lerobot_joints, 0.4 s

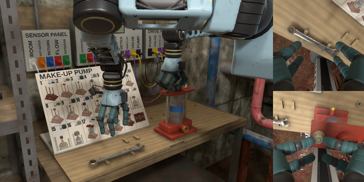R joints 81 21 -92 110 -100 87 5, 370 -4 201, 0 0 -100, -11 -99 0, 13, tips 19 -15 109, 19 15 109, -19 14 109, -19 -14 109. L joints 99 52 -126 107 -94 60 -19, 439 238 122, 1 -1 -100, 29 -96 1, 68, tips 18 43 131, 19 -42 131, -19 -42 131, -19 42 131. Torso joints 793. Base. Camera -110 757 464, 63 -73 -28, -76 -65 0
{"right_j1.pos": 81.3, "right_j2.pos": 21.1, "right_j3.pos": -92.5, "right_j4.pos": 109.7, "right_j5.pos": -99.9, "right_j6.pos": 87.2, "right_j7.pos": 5.1, "right_grip.pos": 12, "right_thumb_x.pos": 18.6, "right_thumb_y.pos": -14.5, "right_thumb_z.pos": 109.2, "right_index_x.pos": 18.6, "right_index_y.pos": 14.9, "right_index_z.pos": 109.0, "right_middle_x.pos": -18.6, "right_middle_y.pos": 14.2, "right_middle_z.pos": 108.7, "right_ring_x.pos": -18.6, "right_ring_y.pos": -14.3, "right_ring_z.pos": 109.1, "left_j1.pos": 98.8, "left_j2.pos": 52.0, "left_j3.pos": -125.9, "left_j4.pos": 107.2, "left_j5.pos": -93.7, "left_j6.pos": 60.2, "left_j7.pos": -18.9, "left_grip.pos": 61, "left_thumb_x.pos": 18.0, "left_thumb_y.pos": 42.6, "left_thumb_z.pos": 131.3, "left_index_x.pos": 18.6, "left_index_y.pos": -42.0, "left_index_z.pos": 130.8, "left_middle_x.pos": -18.6, "left_middle_y.pos": -42.0, "left_middle_z.pos": 130.8, "left_ring_x.pos": -18.6, "left_ring_y.pos": 42.3, "left_ring_z.pos": 130.9, "t1.pos": 793.5, "forward.pos": 0.0, "left.pos": 0.0, "turn_left.pos": 0.0}

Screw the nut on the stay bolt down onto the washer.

{"right_j1.pos": 81.7, "right_j2.pos": 21.6, "right_j3.pos": -92.8, "right_j4.pos": 109.9, "right_j5.pos": -99.5, "right_j6.pos": 87.0, "right_j7.pos": -4.1, "right_grip.pos": 11, "right_thumb_x.pos": 18.6, "right_thumb_y.pos": -14.8, "right_thumb_z.pos": 109.2, "right_index_x.pos": 18.6, "right_index_y.pos": 14.7, "right_index_z.pos": 109.0, "right_middle_x.pos": -18.6, "right_middle_y.pos": 14.3, "right_middle_z.pos": 108.6, "right_ring_x.pos": -18.6, "right_ring_y.pos": -14.6, "right_ring_z.pos": 109.2, "left_j1.pos": 98.8, "left_j2.pos": 51.9, "left_j3.pos": -125.9, "left_j4.pos": 107.2, "left_j5.pos": -93.7, "left_j6.pos": 60.2, "left_j7.pos": -18.9, "left_grip.pos": 61, "left_thumb_x.pos": 18.1, "left_thumb_y.pos": 42.3, "left_thumb_z.pos": 130.9, "left_index_x.pos": 18.6, "left_index_y.pos": -42.4, "left_index_z.pos": 130.8, "left_middle_x.pos": -18.6, "left_middle_y.pos": -42.0, "left_middle_z.pos": 130.8, "left_ring_x.pos": -18.6, "left_ring_y.pos": 42.4, "left_ring_z.pos": 130.9, "t1.pos": 793.5, "forward.pos": -0.1, "left.pos": 0.0, "turn_left.pos": 0.0}
